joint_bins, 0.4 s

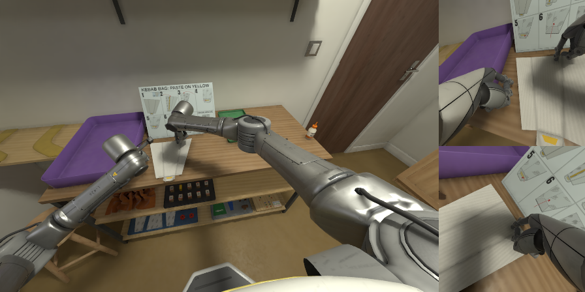R joints 75 14 -72 56 66 -66 37, 759 34 31, -29 -10 -95, 88 35 -31, 0, tips 27 85 101, 31 118 131, 5 43 70, -11 41 63. L joints 34 39 -40 116 26 -95 90, 630 198 57, -2 -27 -96, -85 -50 15, 0, tips 27 -84 102, 31 -114 134, 5 -43 69, -10 -41 64. Torso joints 701. Base. Head -14 44. Camera 133 -18 603, 70 -17 -70, -24 -97 0

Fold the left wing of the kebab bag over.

128 128 128 128 128 128 128 0 128 128 128 128 129 128 128 128 128 128 128 128 123 126 125 121 122 137 127 0 128 128 128 128 128 128 128 128 128 128 128 128 128 128 128 128 128 128
